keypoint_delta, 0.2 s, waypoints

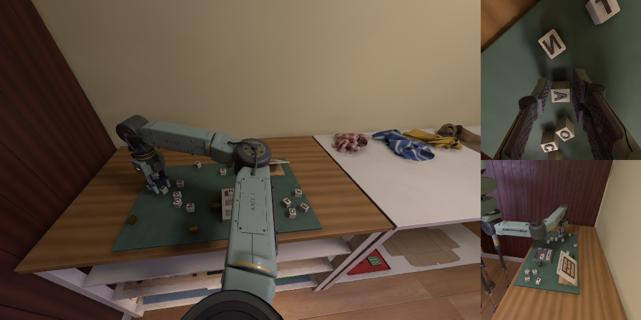R -316 470 432, 0 100 0, 48 0 88, 31. Base. Camera 515, 0 62 79, 100 0 0

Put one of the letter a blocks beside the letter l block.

R500500500515500527485500473 B500500500
